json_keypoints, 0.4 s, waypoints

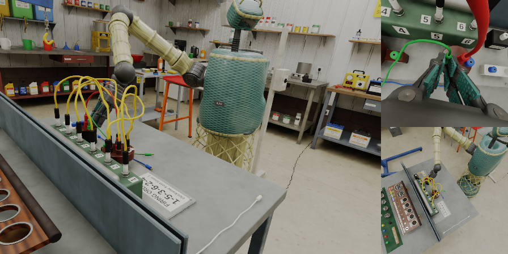R 778 -337 112, 49 -23 -84, -43 -90 -1, 10. Base. Camera 1484 376 467, -87 -36 -34, -42 90 11
{"arm": {"points": [718.9, -310.1, 213.2, 784.3, -324.0, 112.4, 771.6, -350.8, 112.2]}, "base": [0.0, 0.0, 0.000]}

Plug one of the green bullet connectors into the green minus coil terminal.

{"arm": {"points": [719.8, -310.0, 214.8, 788.4, -317.1, 114.1, 769.3, -357.4, 113.8]}}
